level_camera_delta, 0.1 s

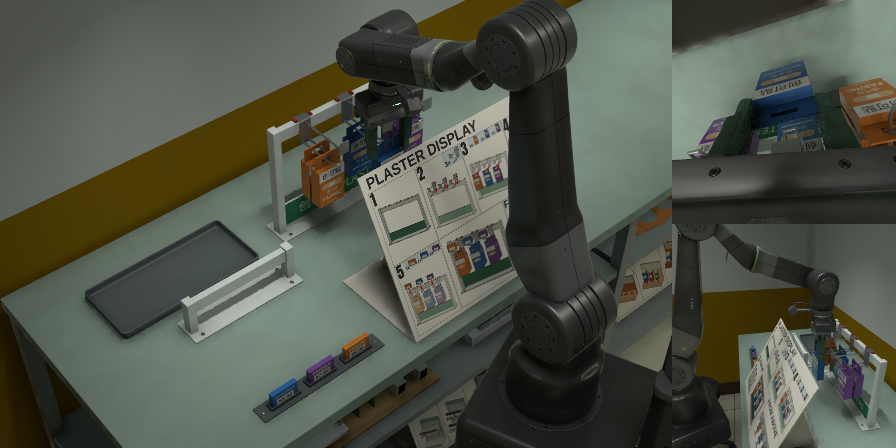R 72 1169 1488, 0 100 0, -88 0 -48, 54. Base. Camera 1363, -1 67 74, 100 2 0

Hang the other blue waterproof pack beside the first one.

R491501512500500500494 B500500500
